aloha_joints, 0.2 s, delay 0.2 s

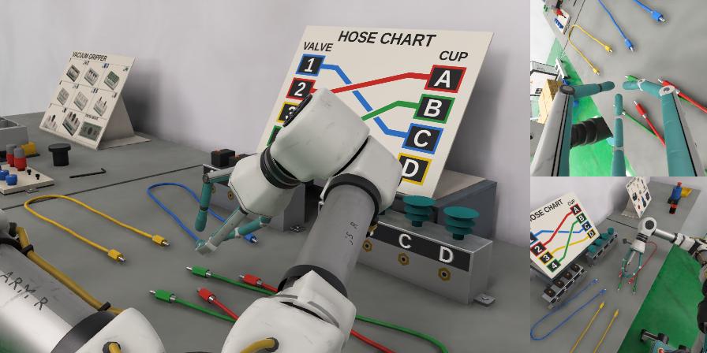R joints 32 67 -8 109 -64 85 -64, 469 -205 907, 4 75 -66, 4 -66 -75, 17, tips 0 -15 200, 13 7 199, -13 7 199. Torso joints 202. Base. Camera -21 -803 1230, 69 67 -29, 70 -71 1
[0.550, 1.171, -0.143, 1.904, -1.119, 1.491, -1.113, 0.10, 0.000, -0.015, 0.200, 0.013, 0.007, 0.199, -0.013, 0.007, 0.199, 0.202, 0.000, 0.000, 0.000]

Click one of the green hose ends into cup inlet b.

[0.937, 0.984, -0.474, 1.708, -1.254, 1.768, -1.214, 0.10, 0.000, -0.015, 0.200, 0.013, 0.007, 0.200, -0.013, 0.007, 0.200, 0.201, 0.000, 0.000, 0.000]
